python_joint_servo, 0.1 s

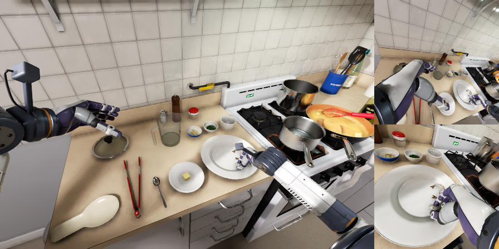R joints -14 47 5 117 22 -65 69, 473 -413 20, 22 24 -95, 74 -68 0, 7, tips 16 31 124, 16 61 125, 6 44 71, -10 40 63, -21 39 57. L joints 49 25 -24 122 -125 85 -99, 518 27 353, -2 -82 -57, -100 -3 6, 96, tips 15 12 123, 21 -106 124, 4 -106 125, -13 -107 122, -28 -104 102. Torso joints 813. Base. Camera 129 -30 619, 73 -28 -63, -36 -93 0
right.servo_j([-0.240, 0.816, 0.088, 2.041, 0.391, -1.142, 1.203])
right.gripper.move(0.007)
right.move_thumb(0.016, 0.031, 0.124)
right.move_index(0.016, 0.061, 0.125)
right.move_middle(0.006, 0.044, 0.071)
right.move_ring(-0.010, 0.040, 0.063)
right.move_little(-0.021, 0.039, 0.057)
left.servo_j([0.859, 0.436, -0.426, 2.133, -2.174, 1.479, -1.730])
left.gripper.move(0.096)
left.move_thumb(0.015, 0.012, 0.123)
left.move_index(0.021, -0.106, 0.124)
left.move_middle(0.004, -0.106, 0.125)
left.move_ring(-0.013, -0.107, 0.122)
left.move_little(-0.028, -0.104, 0.102)
torso.move(0.813)
base.move(0.000, 0.000, 0.000)

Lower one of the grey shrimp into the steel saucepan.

right.servo_j([-0.240, 0.817, 0.089, 2.037, 0.391, -1.139, 1.201])
right.gripper.move(0.000)
right.move_thumb(0.015, 0.036, 0.123)
right.move_index(0.016, 0.057, 0.124)
right.move_middle(0.006, 0.044, 0.069)
right.move_ring(-0.010, 0.040, 0.060)
right.move_little(-0.020, 0.040, 0.055)
left.servo_j([0.861, 0.435, -0.427, 2.131, -2.174, 1.479, -1.731])
